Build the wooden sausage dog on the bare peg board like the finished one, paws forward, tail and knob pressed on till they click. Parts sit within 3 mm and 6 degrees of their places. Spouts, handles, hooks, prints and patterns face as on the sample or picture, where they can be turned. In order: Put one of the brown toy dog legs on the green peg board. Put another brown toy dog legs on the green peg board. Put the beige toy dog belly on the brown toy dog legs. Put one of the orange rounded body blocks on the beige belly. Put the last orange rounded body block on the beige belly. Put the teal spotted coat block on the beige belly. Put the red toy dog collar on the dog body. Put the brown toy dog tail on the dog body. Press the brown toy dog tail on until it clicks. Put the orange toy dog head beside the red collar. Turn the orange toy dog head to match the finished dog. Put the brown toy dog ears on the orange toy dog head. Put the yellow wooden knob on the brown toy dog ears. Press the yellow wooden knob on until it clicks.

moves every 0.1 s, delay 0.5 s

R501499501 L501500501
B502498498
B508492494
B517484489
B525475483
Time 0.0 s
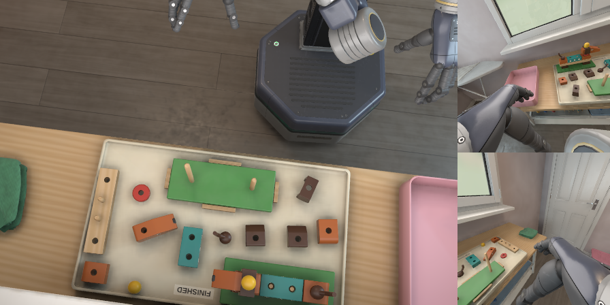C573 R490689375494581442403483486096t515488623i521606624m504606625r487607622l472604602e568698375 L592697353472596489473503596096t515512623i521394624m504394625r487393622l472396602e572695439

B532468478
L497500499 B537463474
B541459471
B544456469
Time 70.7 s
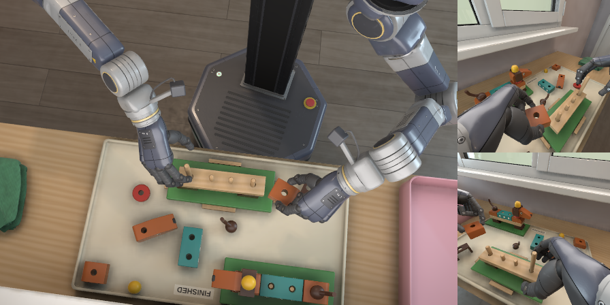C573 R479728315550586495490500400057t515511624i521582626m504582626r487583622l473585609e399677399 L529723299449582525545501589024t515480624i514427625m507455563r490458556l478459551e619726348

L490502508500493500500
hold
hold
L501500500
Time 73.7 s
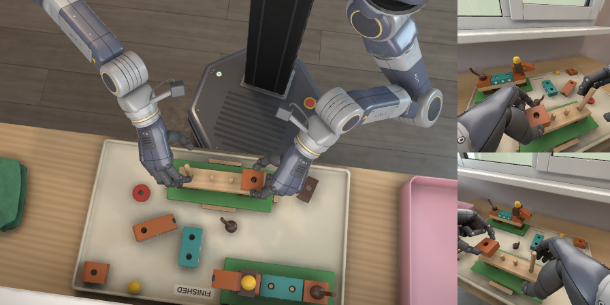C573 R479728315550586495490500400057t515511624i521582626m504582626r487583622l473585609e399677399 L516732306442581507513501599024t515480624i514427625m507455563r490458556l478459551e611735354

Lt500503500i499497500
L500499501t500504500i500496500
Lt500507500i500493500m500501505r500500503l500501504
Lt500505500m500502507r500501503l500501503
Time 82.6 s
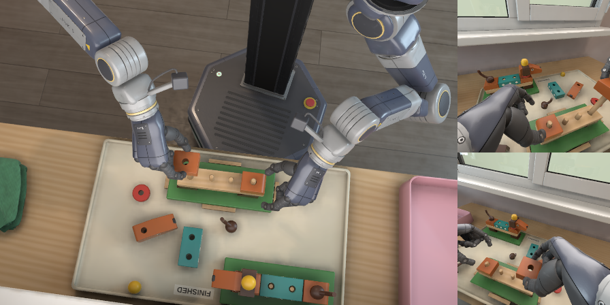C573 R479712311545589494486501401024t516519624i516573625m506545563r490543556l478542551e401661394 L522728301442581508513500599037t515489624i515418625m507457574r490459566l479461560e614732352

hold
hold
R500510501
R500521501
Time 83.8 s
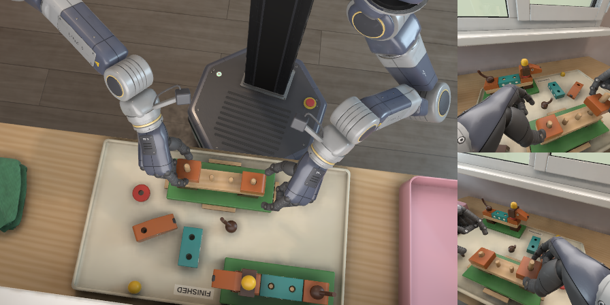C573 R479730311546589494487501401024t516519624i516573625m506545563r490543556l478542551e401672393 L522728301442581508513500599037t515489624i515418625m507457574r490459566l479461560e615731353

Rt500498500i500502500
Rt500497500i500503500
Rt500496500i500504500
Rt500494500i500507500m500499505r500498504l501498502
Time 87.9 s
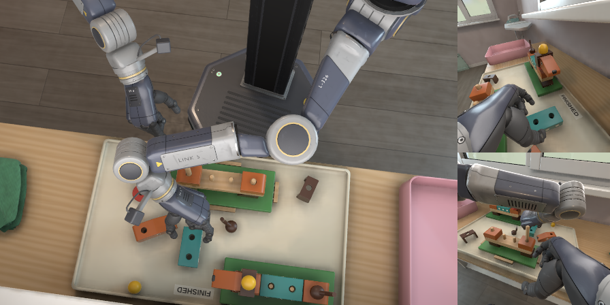C573 R471728337550586493486500401036t515512624i515582625m506543574r490540566l479539559e400667426 L480743277494588453401501513037t515489624i515418625m507457574r490459566l479461560e531694317

L500516492
L500515492499500501500
L501512494
L501509496t500496500i500504500
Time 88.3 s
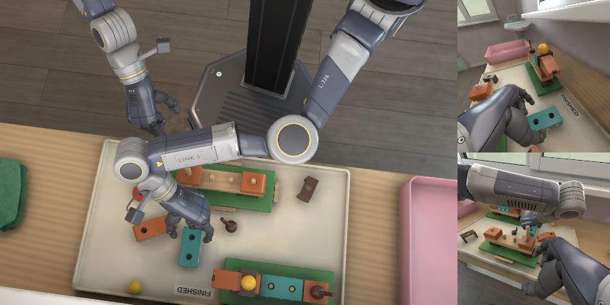C573 R471728337550586493486500401036t515512624i515582625m506543574r490540566l479539559e400667426 L480744277494588454401500514037t515489624i515418625m507457574r490459566l479461560e531694317

L501505497t500495500i500505500
L501502499i500505500
Lt500496500i500505500
Lt500496500i500505500
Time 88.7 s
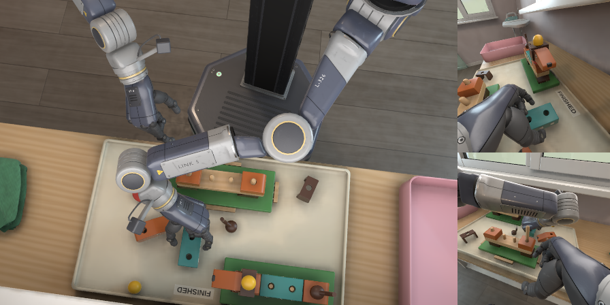C573 R471728337550586493486500401036t515512624i515582625m506543574r490540566l479539559e400667426 L480751273494588453401500513037t515489624i515418625m507457574r490459566l479461560e529697319

Li500505500
Lt500496500i500499500
Li500504500
R500500499t501501500i500499500 L501497500t501489498i501512498m500500498r500500498l500499498e498495500
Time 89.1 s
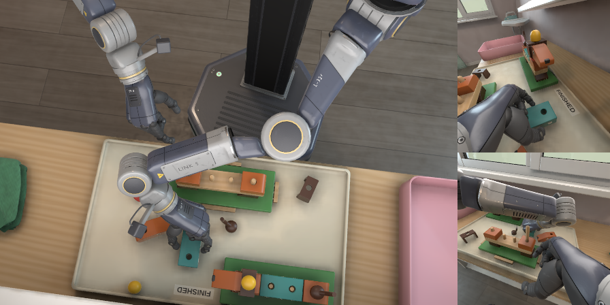C573 R471728337550586493486500401036t515512624i515582625m506543574r490540566l479539559e400667426 L480753272493588453401500514029t515484624i515423625m507457574r490459566l479461560e529697320

R493500492500503500500t500501500 L502488500500502500500t501482496i502521495m500500497r500500497l501500497
R484500483499506499500 L502477501500505500500t502480495i503522494m500500497l501500497
R475502474499510498500 L503474502500511500500t502478495i503523494m500500497r500500497l501500497
R469505468499513498500 L503475503500516500500i503522494m500500497r500500497
R467509465499515498500e497518487 L505477504500518500500m500500497l500500498
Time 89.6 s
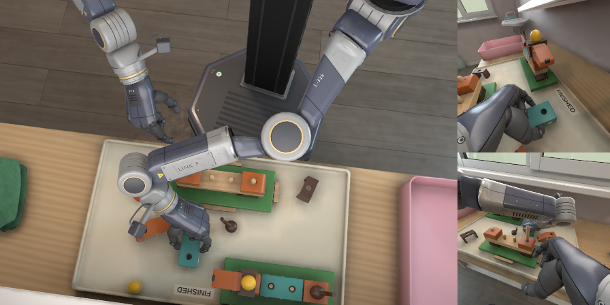C573 R471728337550586493486500401036t515512624i515582625m506543574r490540566l479539559e400667426 L480753272493588453401500514025t515481624i515425626m507457574r490459566l479461560e529696320

R467515465499515498500 L505478505500519500500m500500497r500500497l500500498e527490484
R471523470499515498500 L506478507500519500500e525490486
R475530475499514498500 L506479510500519500500m500500497r499500497l500499498e525491488
R482529482499511498500 L508482512500519500500e527491489
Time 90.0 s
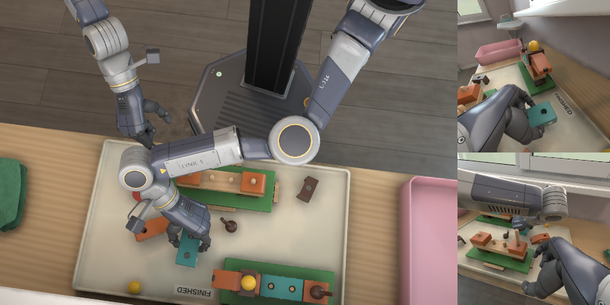C573 R462729328551585486475500403035t515512624i515581625m506543574r490540566l479539559e400671424 L480744273488588454403500526023t515481624i515428625m507457570r490460562l479461556e536693313

R489523489499508499500 L509484514500519500500m500500497r500499498l500499498
R496513495 L509486516500519500500
L510489517500519500500
L510492518500519500500m500499499r499499499l500499499
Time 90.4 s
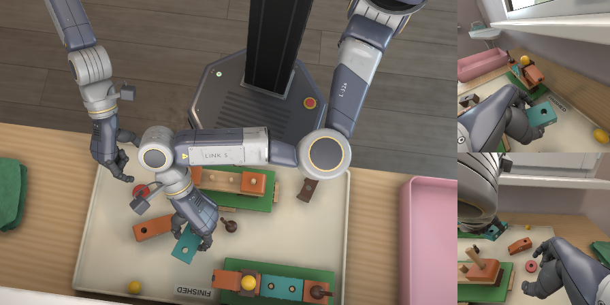C573 R448738313550583474454500411035t515512624i515581625m506543574r490540566l479539559e399684419 L481734275475588460415500552023t515481624i515428625m507456567r491460559l479461554e549689307

L511494519500518500500e529495496
R500499500 L511496520500518500500e529494497
L510498520500519500500m500499500r500498499l500499500e529497499
L510499520500519500500e531499500
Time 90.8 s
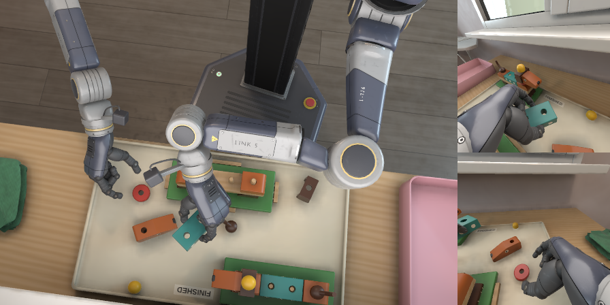C573 R443746308548582469446500416035t515512624i515581625m506543574r490540566l479539559e401693418 L484728282465588468433500575023t515481624i515428625m507456564r490459557l479460552e561687303

L511500519500519500500e531499502
L511501519501519500500e531500504
L510502519501519500500e532499505
L510503519500519500500
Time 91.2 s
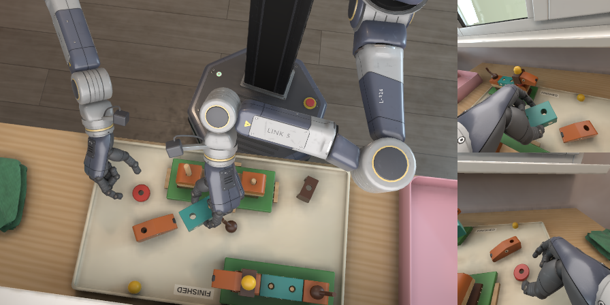C573 R443746308548582469446500416035t515512624i515581625m506543574r490540566l479539559e401693418 L489726291457588479457501590024t515481624i515428625m507455563r490458556l478459551e574685302

L510503518500518500500
L509504518500515500500
L507505516500511500500
L504503509500506500500
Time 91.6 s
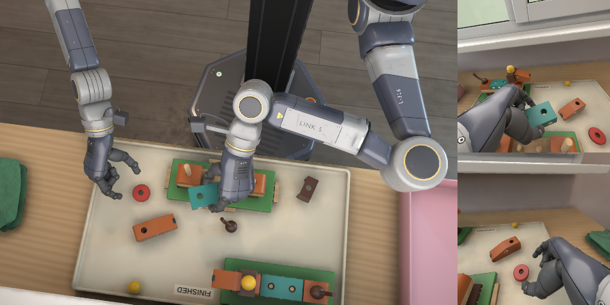C573 R443746308548582469446500416035t515512624i515581625m506543574r490540566l479539559e401693418 L493726299453588493485500599024t515481624i515428625m507455563r490457556l478458551e587685303

L502500503
hold
R501499501
hold
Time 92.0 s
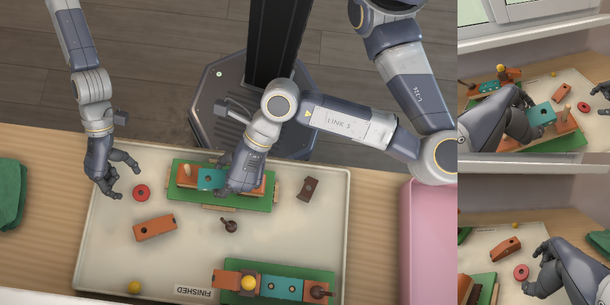C573 R443746308548582469446500416035t515512624i515581625m506543574r490540566l479539559e401693418 L496728308453588504510501599024t515481624i515428625m507455563r490457556l478458551e598686306

L501501500
L500502500499500499500
L500503500e496499499
L500504500e499498499
L501505501
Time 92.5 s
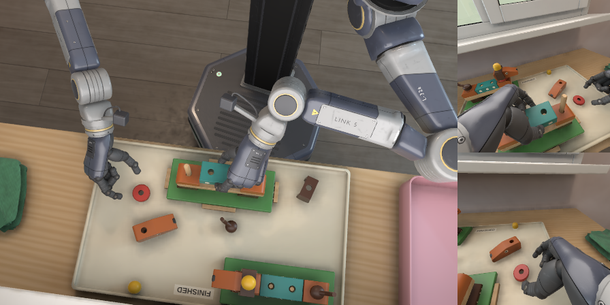C573 R443746308548582469446500416035t515512624i515581625m506543574r490540566l479539559e401693418 L497729309453588506513501599024t515481624i515428625m507455563r490457556l478458551e599686307

L501506501
L501505501
L501505501
L501506501
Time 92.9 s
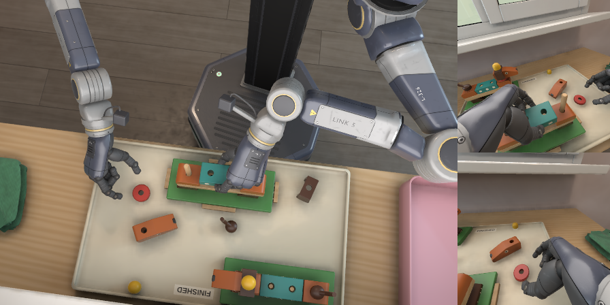C573 R443746308548582469446500416035t515512624i515581625m506543574r490540566l479539559e401693418 L497730309454589505513501599024t515481624i515428625m507455563r490457556l478458551e598686306

L501505500
L501504500
L501505501
L500505501
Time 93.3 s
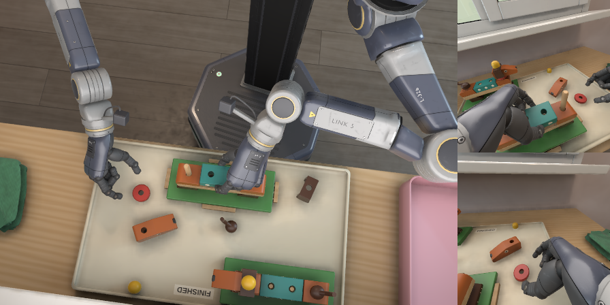C573 R443746308548582469446500416035t515512624i515581625m506543574r490540566l479539559e401693418 L497733309454589505514501599024t515481624i515428625m507455563r490457556l478458551e598687307

L500505501t501486498i502513498
L501503501t500498500i500502500
L501502500t500501500i500499500
Lt500503500i500498500
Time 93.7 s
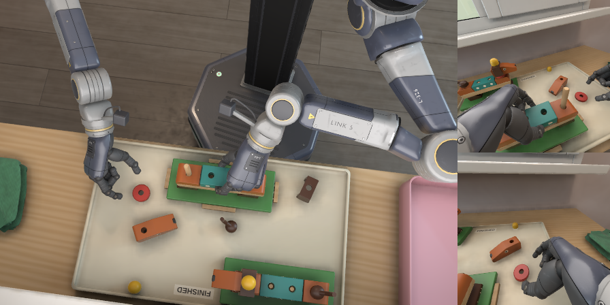C573 R443746308548582469446500416035t515512624i515581625m506543574r490540566l479539559e401693418 L497735309454589505514501599024t515481624i515428625m507455563r490457556l478458551e598689307

Lt500503500i500497500
Lt500506500i500494500m500501502r500501501l500501501
Li500493500m500501505r500500503l500500503
Lm500502507r500501504l500501504
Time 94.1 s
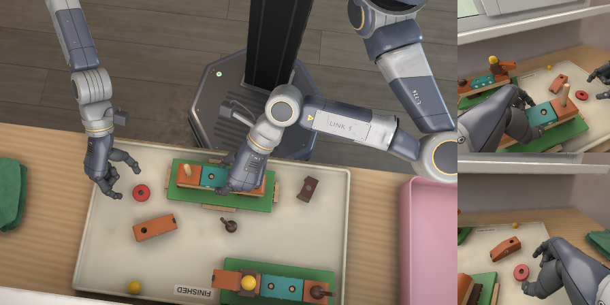C573 R443746308548582469446500416035t515512624i515581625m506543574r490540566l479539559e401693418 L497737309454589505513501599026t515482624i515426626m507455563r490457556l478458551e598690308

Lm500501507r500502507l501502506
R501500500 L501498501m500500506
R504505498 L505490501r500500503l501501502e504491500
R508512496499501500500 L511481500t501496500i500503500m499500503r500501503l501501502e511486502
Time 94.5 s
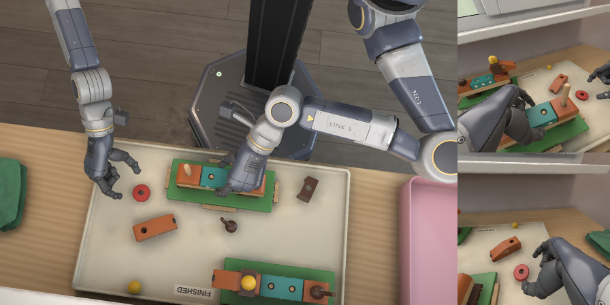C573 R443746308548582469446500416035t515512624i515581625m506543574r490540566l479539559e401693418 L497737309454589505513501599034t515487624i515420626m507456565r490457557l478458552e598690308

R510515495 L516471498t500495500i500505500e518480504
R511515495 L520464496t500495500m500500501r500501502e524475507
R509513496 L519468485500503501500t500496500i500505500l500500501
R506509497t500503500i499497500 L516478473500506501500t500496500i500504500
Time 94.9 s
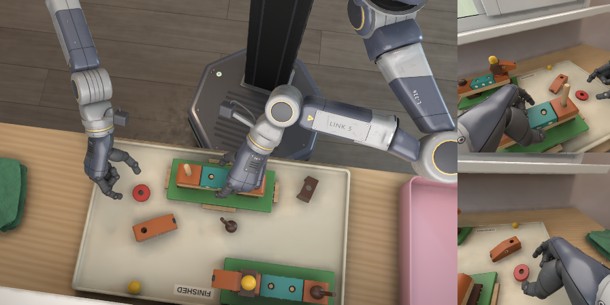C573 R444747308548582469446500416035t515512624i515581625m506543574r490540566l479539559e401694417 L498735309454589505513501599036t515489624i515418626m507456573r490459564l478460558e599689307

R504505498t500505500i499495500 L511494462501509502500i500504500m500500499
R502502499i500495500 L506509457501513503500t500499500i500501500m499500500e522503516
R501501500t500504500i500495500 L504520459501516503500t500499500e514506511
Rt500504500i500495500 L503526466501517504500e507507506
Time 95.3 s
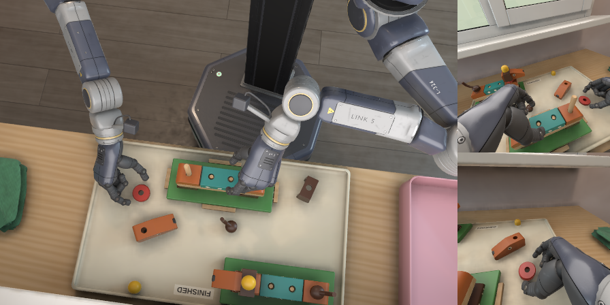C573 R448754305548582468445500416035t515512624i515581625m506543574r490540566l479539559e404703415 L505722305454589506515501599029t515484624i515423626m506457575r490460566l479461559e610679311

Ri500495500 L502529476501517504500
Rt500504500i500495500 L502530483501516503500m501500500
Rt500505500i500495500 L501530489502516503500
R500499500t500501500i500499500 L500528494502516503500
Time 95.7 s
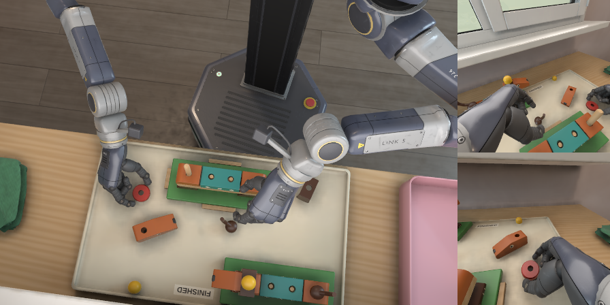C573 R449755304548582468445499416028t515517624i515576625m506543574r490540566l479539559e405704414 L508724288453587516533500594025t515481624i515426626m506457574r490460566l479461560e619679318

R501490501t500506499i501494499m500500499r500500499 L499524498501514502500
R502479501500498500500t500512498i501489497m500500497r500500497l500500497 L500520500501510502500
R504468501500492500500t500509498i501491498 L500511501500506501500
R507460501500487500500t501506499i501493499m500500497r500500497e484442487
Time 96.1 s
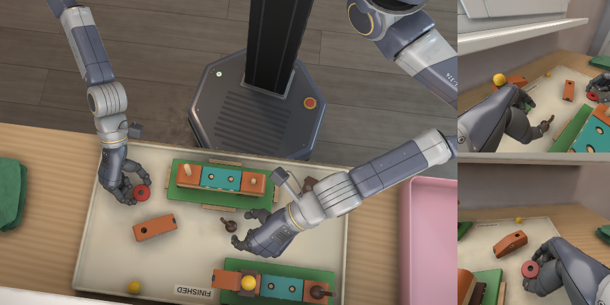C573 R449755305548582468445500416024t515518625i515572626m506543574r490540566l479539559e405704414 L509737280454584530555500583024t515481624i515426626m506457574r490460566l479461560e619687318

R510456502500484500500i501494499m500500497r500500497l501500498e487432487 L501500501
R512456502500483500500t501508499i501493499m500500497r500500497l501501498e494435487 L501500501e500501500
R515457502500483500500t501509499i501491498m500500497r500500497l501501498 Le500498499
R519459503500483500500t501511498i501490497m500500497r500500497l500500498
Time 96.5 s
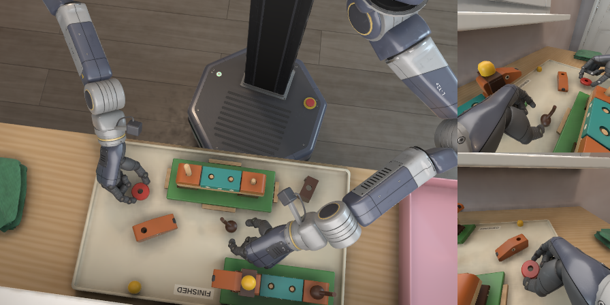C573 R450747305550582471450500414022t515519624i515570625m506543572r490540564l479539557e402696413 L509745279457582539568500574024t515481624i515426626m507457574r490460566l479461560e615698319

R526464506500482499500t501512498i501488497m500500497l500500498
R532469507500482499500t501514497i501487497m500500497r500501498l500500498
R536478508500483499500t501516497i502485497m500500497r500501498l500501498
R537486508500484500500m500501498e502505480
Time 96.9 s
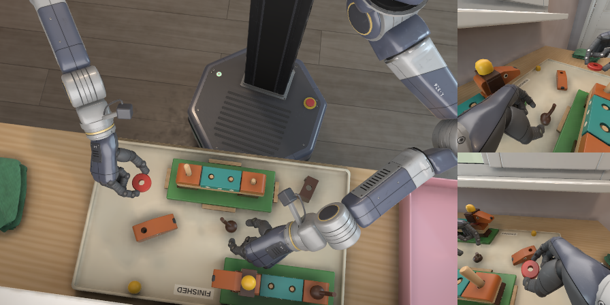C573 R455729306554582484472500404023t515519624i516571625m506543568r490540561l479540555e399670408 L509746279458582538568501574024t515481624i515426626m507457574r490460566l479461560e615698319

R533495507500487500500t501512498i502487497r499501499e503501480
R526502506500491500500t500507499i500492498m500501499r499501499l500501499
R515503504t500506499i500494499r499502499
R505500502500499499500m500500501
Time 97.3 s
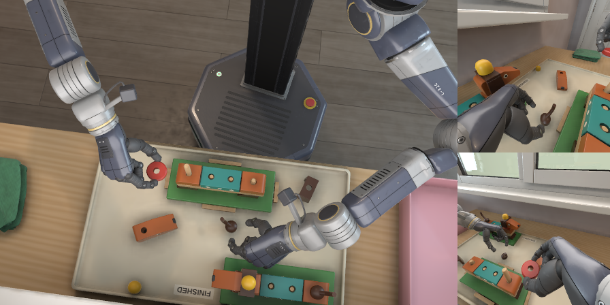C573 R468715309557582499498500400022t515520624i515570625m506544564r490541558l479540552e399670404 L509746279458582538568501573024t515481624i515426626m507457574r490460566l479461560e615698319

Rr500501500l500500501
Rr500500501
hold
hold
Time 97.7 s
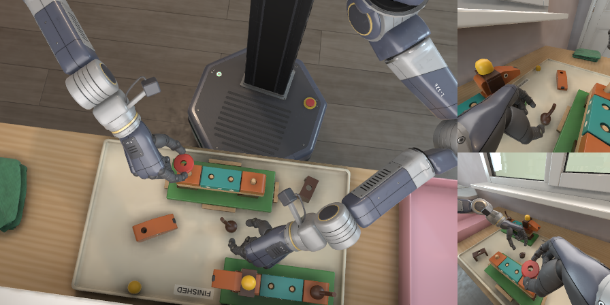C573 R479715311556582507512500401023t515519624i515570625m506545563r490542556l478542551e400670397 L509746279458582538568500574024t515481624i515426626m507457574r490460566l479461560e615698319

R500500500
hold
hold
R500500501
hold
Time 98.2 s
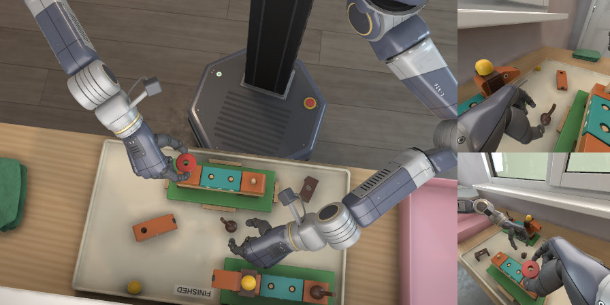C573 R479715311557582507513500401023t515519624i515571625m506545564r490542557l478542552e400671397 L509746279458582538568501573024t515481624i515426626m507457574r490460566l479461560e615698319

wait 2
R501500501
R501502501
R500504501499500499500
R500505501
R500505501500500500500
R501505501
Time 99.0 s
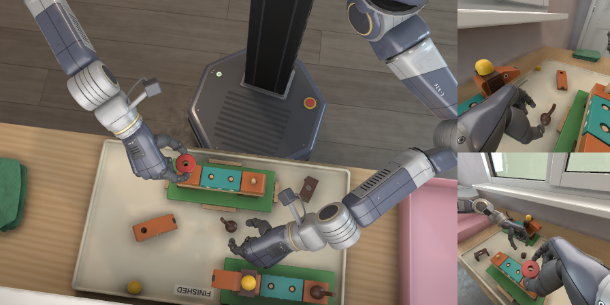C573 R479715311557582507513500401023t515519624i515571625m506545564r490542557l478542552e400671397 L509746279458582538568501573024t515481624i515426626m507457574r490460566l479461560e615698319

R501505501
hold
hold
R500501501
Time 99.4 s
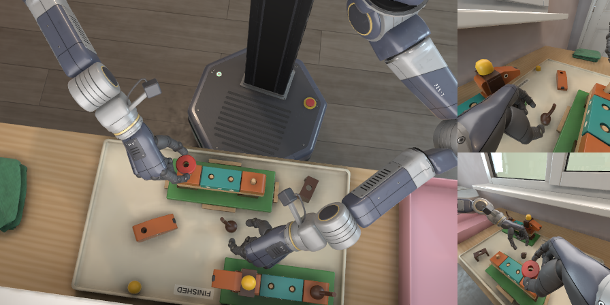C573 R479717311558581506513499401023t515519624i515571625m506545564r490542557l478542552e400673398 L509746279458582538568501573024t515481624i515426626m507457574r490460566l479461560e615698319

R500510501
R500521501
R500526501e501514498
R500525501e501512498
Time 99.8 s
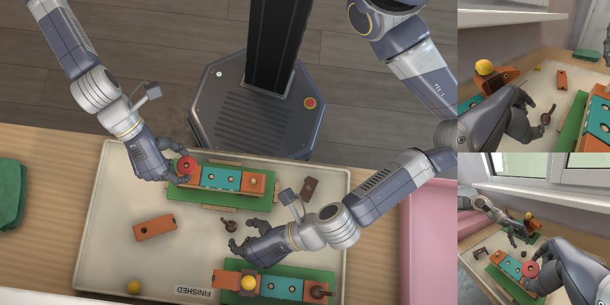C573 R479719311558581507513499401023t515519624i515571625m506545564r490542557l478542552e400674397 L509746279458582538568501573024t515481624i515426626m507457574r490460566l479461560e615698319

R500519501e501509498
R500513501t500505499i501495499
R500507501t500502500i500498500
R500503501t500499500i500501500
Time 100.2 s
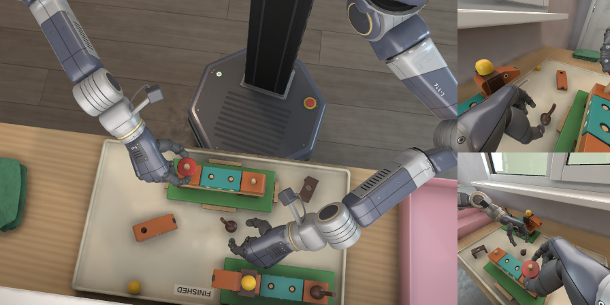C573 R479725311558582507513499401023t515519624i515571625m506545564r490542557l478542552e400678397 L509746279458582538568501573024t515481624i515426626m507457574r490460566l479461560e615698319

Rt500498500i500502500
R500500500t500497500i500503500
Rt500496500i500504500
Rt500494500i500508500m500499504r500499504l500499501
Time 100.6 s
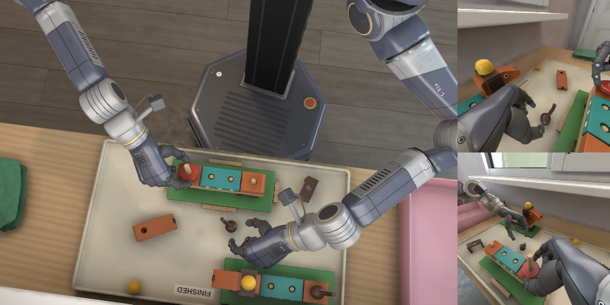C573 R479733311558581507513499401023t515519624i515571625m506545564r490542557l478542552e400681397 L509746279458582538568501574024t515481624i515426626m507457574r490460566l479461560e615698319

Rt500496500m500500506l501497503
Rm500500506l500499503
R500498501m500500506r500500502l501498503 L500500501
R494491501r500500502l501499503 L497505503
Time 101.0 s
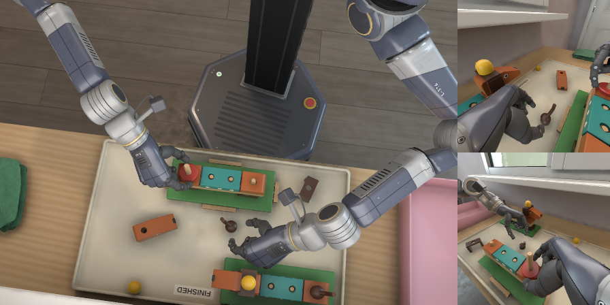C573 R479733311558582507513499401027t515517624i515574625m506545564r490542557l478542552e400681397 L509746279458582538568501573024t515481624i515426626m507457574r490460566l479461560e615698319

R489481500r500500502l501499503 L494512506
R492471504500501500500m500500501r500500502 L492516508501499500500
R500465510501502500500m500500501r500500502l500500502e497476508 L491516508
R508469513r500500502e498474506 L493512507
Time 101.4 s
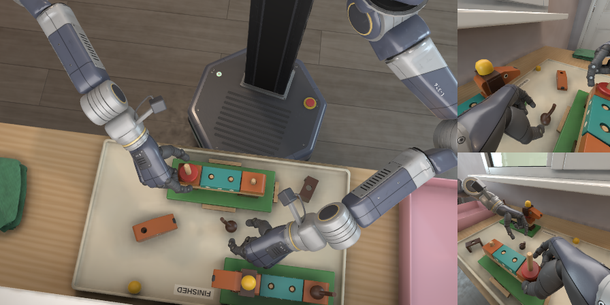C573 R479733311558582507513499401035t515512624i515581625m506544570r490541561l478540555e400681397 L509746279458582538568501573024t515481624i515426626m507457574r490460566l479461560e615698319

R513478513501501500500e500479502 L495509506t500497500i500504500
R510489508r500499501e500488500 L497505504t500495500i500505500
R504497503r500499501 L499503502i500505500
Lt500496500i500506500
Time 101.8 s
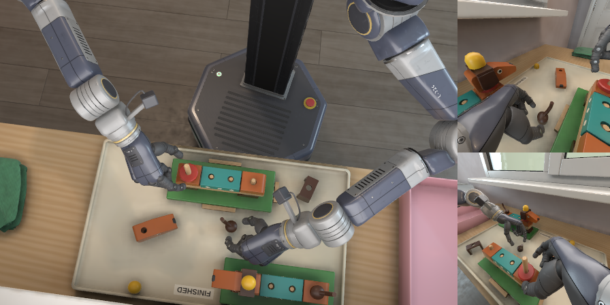C573 R475724312558582506511499401035t515512624i515581625m506544574r490541564l479539558e399675401 L506751282457582539567500574024t515481624i515426626m507457574r490460566l479461560e613701319

L500500501t500496500i500506500
Lt500496500i500506500
Lt500496500i500506500
Lt500497499i500504499
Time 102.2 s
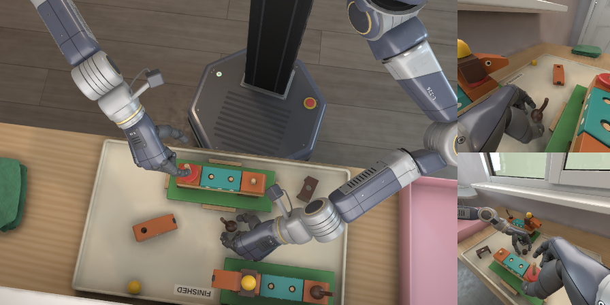C573 R479716316557582506510500400035t515512624i515581625m506544574r490541566l478539559e399669401 L504755283457582539567500574019t515478624i515429626m507457574r490460566l479461560e612702319

L500498501t500492498i501509497m500500498r500500498l500499498
L500490501500501500500t501486496i502513495m500500497r500500497l501500497e500492496
L501480501500503500500t501485496i502514496m500500497l501500497
L502473503500508500500t501484496m500500497r500500497l501499497
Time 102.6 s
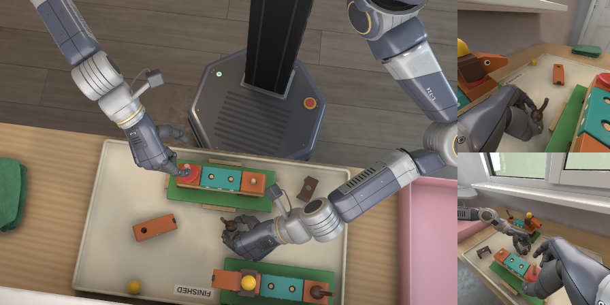C573 R479716316558582506510500401035t515512624i515581625m506544574r490540566l478539559e399669401 L504755284457582539567500574013t515474625i515435626m507457574r490460566l479461560e612702319

L502469506500513500500t501485496i502514496m500500497r500500497l501500497
L503468508500516500500m500500497l500500498
L504469509500517500500m500500497r500500497l500500498e494490492
L505471512500517500500e495489493
